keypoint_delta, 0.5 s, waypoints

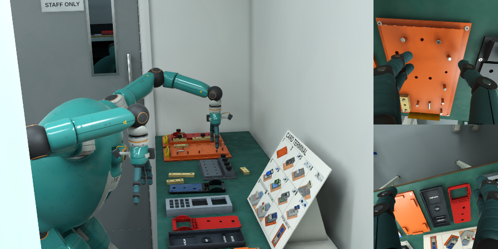R -157 549 1334, 0 100 1, 12 -1 99, 126, tips 0 -75 146, 12 74 147, -12 74 147. L 117 649 2157, 0 100 5, 7 5 -100, 78, tips 0 48 151, 12 -47 152, -12 -47 152. Base. Camera 720, -1 25 97, 100 4 0

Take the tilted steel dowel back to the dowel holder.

R500500500 L500500500503503452497498548t500527494i500473495m500473495 B500500500
